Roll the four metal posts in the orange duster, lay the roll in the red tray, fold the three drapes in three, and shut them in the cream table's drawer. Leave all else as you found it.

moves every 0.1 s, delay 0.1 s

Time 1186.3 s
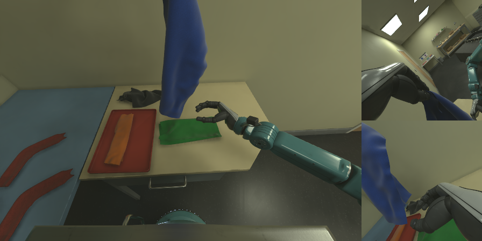C552 R517595333402518503503500600035t515522624i521572625m504572626e615583258 L495493344545589501411545498000t515463626i521450626m503449626e429502294 E500552

hold
L500500500
hold
hold
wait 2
R497500500
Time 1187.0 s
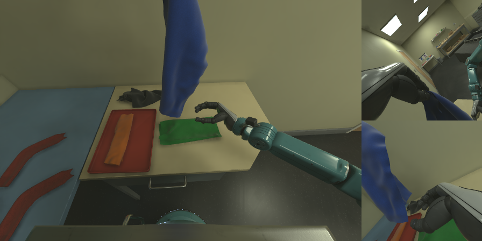C552 R516596333402518502502500600035t515522624i521572625m504572626e615583258 L495493344545589501411545499000t515463626i521450626m503449626e429502294 E500552

R493501500
R488501500500499501500
R484501500
R481502500500499501500
R480502500
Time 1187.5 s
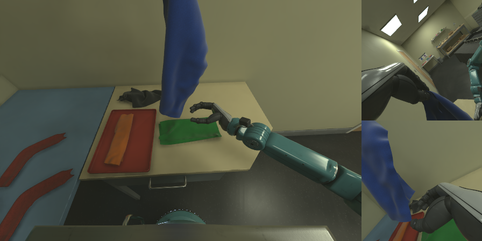C552 R510596332401516501501500600035t515522624i521572625m504572626e610588259 L495493344545589501411545499000t515463626i521450626m503449626e429502294 E500552

R479502500500499501500
R479502499
R480502500500499501500
R482502500
R486501500500500501500
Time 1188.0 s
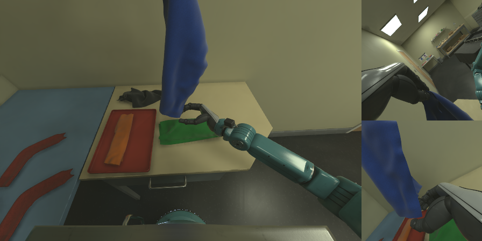C552 R499597332401515499499500600035t515522624i521572625m504572626e601594261 L495493344545589501411545499000t515463626i521450626m503449626e429502294 E500552

R491501500500500501500
hold
R499500500
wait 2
Rt500503500i500498500m500496500
Rt500505500i500496500m500494500
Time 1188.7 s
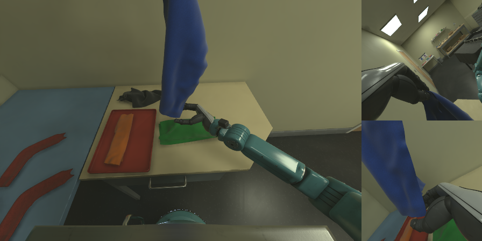C552 R497597332401514499499500600035t515522624i521572625m504572626e599596261 L495493344545589501411545499000t515463626i521450626m503449626e429502294 E500552

Rt500505500i500496500
Rt500504500i500496500m500494500
Rt500504500i500496500m500494500
Rt500504500i500496500m500494500
Rt500504500i500496500m500494499
